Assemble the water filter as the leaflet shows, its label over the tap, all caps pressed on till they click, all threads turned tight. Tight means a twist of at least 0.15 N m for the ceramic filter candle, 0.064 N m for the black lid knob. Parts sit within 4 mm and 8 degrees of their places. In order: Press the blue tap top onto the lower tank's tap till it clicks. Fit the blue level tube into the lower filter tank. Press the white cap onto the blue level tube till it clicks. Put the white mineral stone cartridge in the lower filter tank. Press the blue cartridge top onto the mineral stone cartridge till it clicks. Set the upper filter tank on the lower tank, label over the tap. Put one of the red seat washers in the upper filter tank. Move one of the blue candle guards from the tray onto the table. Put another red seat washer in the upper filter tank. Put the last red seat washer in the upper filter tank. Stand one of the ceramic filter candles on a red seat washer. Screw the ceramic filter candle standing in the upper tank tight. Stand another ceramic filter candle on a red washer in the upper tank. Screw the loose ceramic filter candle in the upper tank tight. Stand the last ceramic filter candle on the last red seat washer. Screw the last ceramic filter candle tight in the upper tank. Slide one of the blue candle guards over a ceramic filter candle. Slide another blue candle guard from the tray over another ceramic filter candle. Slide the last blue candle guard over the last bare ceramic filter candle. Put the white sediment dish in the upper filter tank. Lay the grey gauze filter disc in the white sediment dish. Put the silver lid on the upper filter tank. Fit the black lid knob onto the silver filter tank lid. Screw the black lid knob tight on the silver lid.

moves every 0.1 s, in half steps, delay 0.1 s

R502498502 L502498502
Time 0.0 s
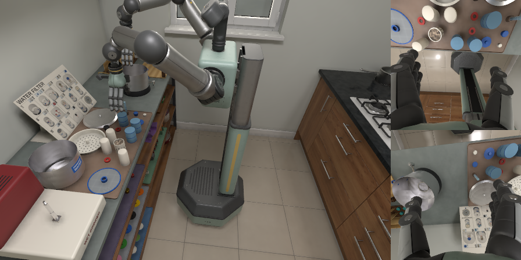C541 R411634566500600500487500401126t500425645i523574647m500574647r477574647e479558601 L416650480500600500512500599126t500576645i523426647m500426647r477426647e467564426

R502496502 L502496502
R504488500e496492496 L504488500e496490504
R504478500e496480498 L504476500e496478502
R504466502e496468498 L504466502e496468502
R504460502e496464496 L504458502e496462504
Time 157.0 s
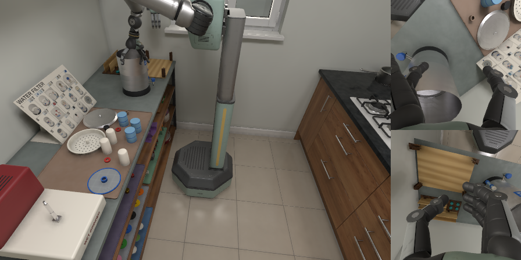C541 R430625693500600500518500402025t500477645i523521647m500521646r477520646e496542721 L405650579483597484431477431100t500560645i523397629m500443647r477397629e424539529

L490536376505424497500t500494499m500511497e497536394
L490536376507424498500t500493499m500512493
L490536376507426498500t500492499m500511489
L491536374506428500500t500491499m500511486
L491536374506426502500t500491496m500510490
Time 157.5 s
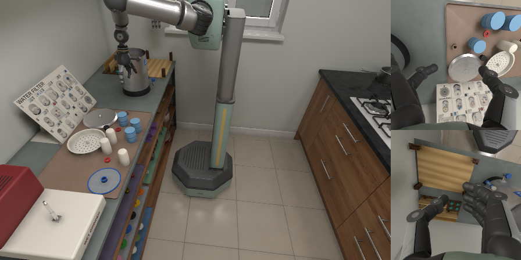C541 R430625693500600500518500402025t500477645i523521647m500521646r477520646e496542722 L402660546499599483493483402073t500552645i523397629m500462640r477397629e425548499

L490536376506426502500t500491493m500504495
L490536376507428504500t500491490m500503498
L492536378507428504500t500490487
L492536376505426504500t500490490m500502500
L492536376503426505500t500493498m500504499r500501501
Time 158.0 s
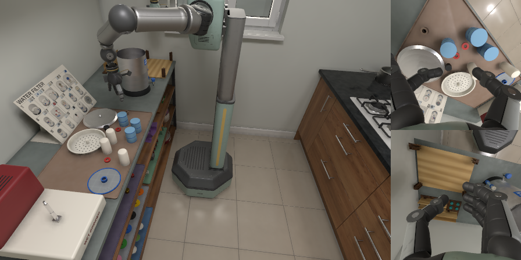C541 R430625693500600500518500402025t500477645i523521647m500521646r477520646e496543722 L399670512506599492559490420049t500537635i523397629m500471630r477397629e437559471

L490536376502426507500t500494503i500502502m500515495r500503503e557548436
L492534378502426507500t500504502i500500499m500501500r500499500e552542447
L493536379502426507500t500501497m500497501e541528462
L491536380501426509500t500500497i500499499r500499499
L490534382500428508500t500501499m500498501
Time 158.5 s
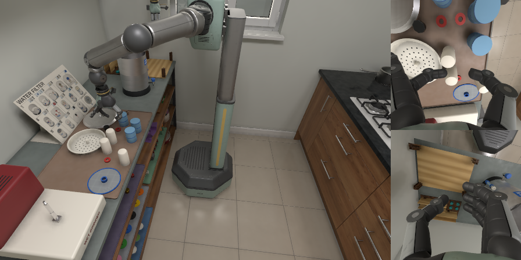C541 R430625692500600500518500402025t500477645i523521647m500521646r477520646e496542722 L396681477505600499598495480039t500532631i523400631m500476629r477397629e452569455

L490534382498428508500t500494498i500499499m500511495r500502501
L492540389498432508500t500498499i500497497m500499500r500497498
L493550401498440506500i500497497
L497572434499460504500m500493503r500497498
L498590466497480503500r500497497e467554534
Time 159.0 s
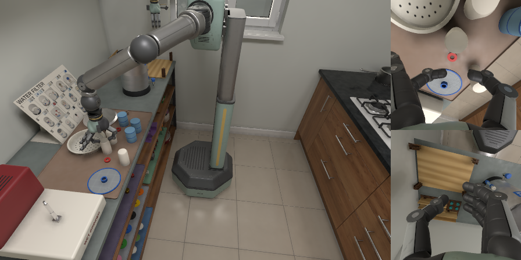C541 R430624692500600500518500402025t500477645i523521647m500521646r477520646e496542722 L393692446499600500590501543036t500529629i523401632m500476629r477400631e456578453

L501578490497494503500r500499499e470546530
L499554502
L503526505499500502500
L503506503
hold
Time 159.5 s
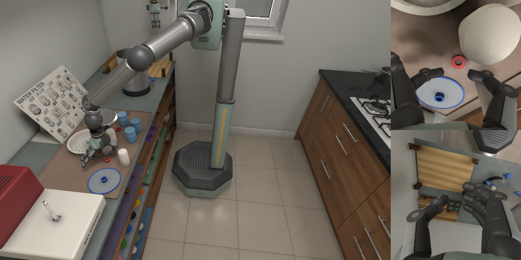C541 R430625692500600500518500402025t500477645i523521647m500521646r477520646e496542722 L392710441498600499585502552040t500529629i523400632m500472631r477398629e450589459

hold
L501498503
hold
L501498504
L501498504
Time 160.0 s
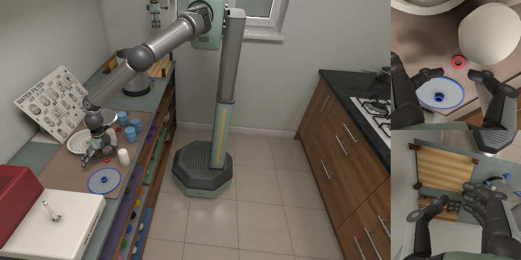C541 R430625692500600500518500402025t500477645i523521647m500521646r477520646e496542721 L392710441497600499585503552040t500529629i523400632m500472631r477398629e450589459

L501496504
hold
L502498501
hold
L502502501
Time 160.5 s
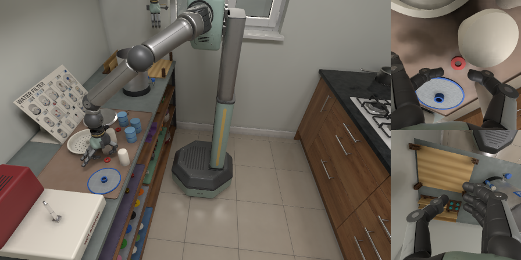C541 R430625692500600500518500402025t500477645i523521647m500521646r477520646e496542722 L392710442497600499585503552040t500529629i523400632m500472631r477398629e450588459

L506518502
L508532500
L508532500
L506526500498500499500
L501516503
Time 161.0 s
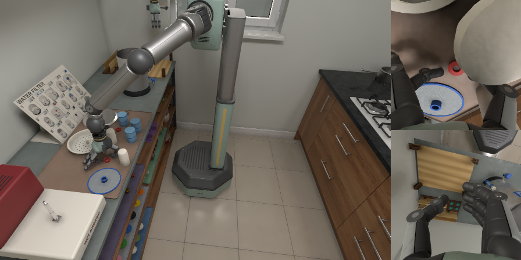C541 R430625692500600500518500402025t500477645i523521647m500521646r477520646e496542722 L393717442498600499585502552040t500529629i523400632m500472631r477398629e449593462

L501508503
L502502501
hold
Lt500498501i500497497m500502500
Lt500495501m500505500
hold
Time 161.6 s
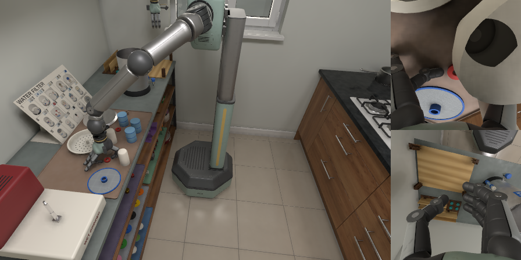C541 R430625692500600500518500402025t500477645i523521647m500521646r477520646e496542722 L393719442498600498585503552039t500529628i523400632m500472631r477398629e448595464

Lm500505500
Lt500497500m500505500
Lt500497500m500505500
hold
Lt500501499i500497497m500502499
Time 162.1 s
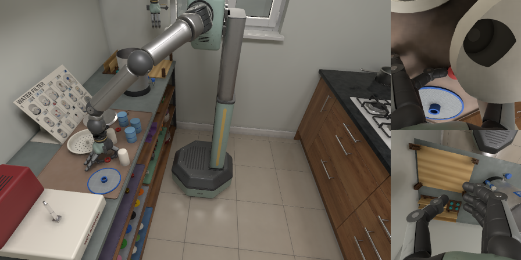C541 R430625692500600500518500402025t500477645i523521647m500521646r477520646e496542722 L393718442498600498586502552029t500525629i523401632m500479631r477398629e448595464

Lt500499499i500499499m500504498r500503502
Lt500498498i500502502m500505497r500506505
Lt500496499i500504503m500505498r500506505
Li500505504r500506505
Li500505504r500506505
Li500506504m500505499r500506505
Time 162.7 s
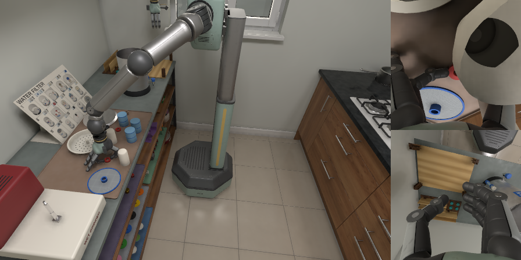C541 R430625692500600500518500402025t500477645i523521647m500521646r477520646e496542721 L393719442498600498585503552027t500525628i523403634m500481630r477403634e448595463

Lt500496499r500507505
L504498501r500504503
L506486502i500507505
L506466502
L502432501t500496499i500507504m500506498r500503502
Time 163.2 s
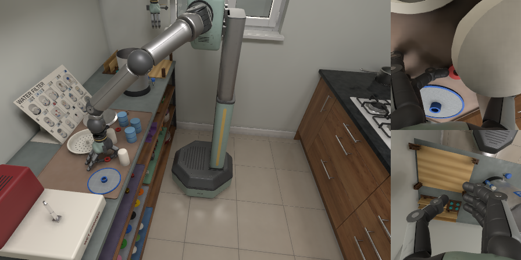C541 R430625692500600500518500402025t500477645i523521647m500521646r477520646e496542722 L393717442498600498586503552026t500524629i523409638m500481631r477407637e449594462

L503408505
L504398516501506498500e522434469
L504408535501512498500i500504502m500506497r500502501e520442477
L504440568501522498500e512462489
L503472599500532500500e498480499
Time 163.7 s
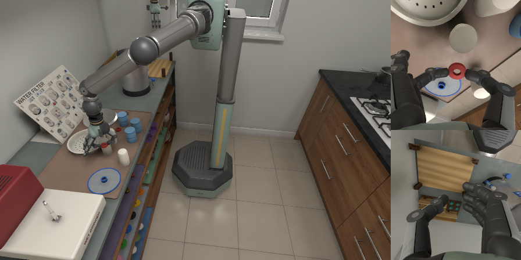C541 R430624692500600501518501402025t500477645i523521647m500521646r477520646e496542722 L393694447497600498589503546026t500524629i523415642m500481631r477411640e456579453

L503492618500538500500r500503502e484492510
L503500625501540498500e468498522
L504502629501542498500e462502528
L504502631502544501500e456500535
L505502627502542501500
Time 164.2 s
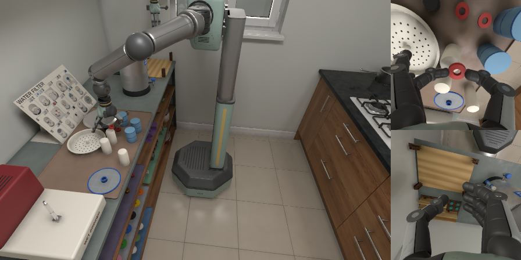C541 R430625692500600501518500402025t500477645i523521647m500521646r477520646e496542721 L394693481497600499599503510026t500524629i523417643m500481631r477414641e452576456

L505502627500542500500
L505504625500542500500
L503504626500540500500e442506566
L503502626500540500500e442506574
L503504626502542501500e444506579
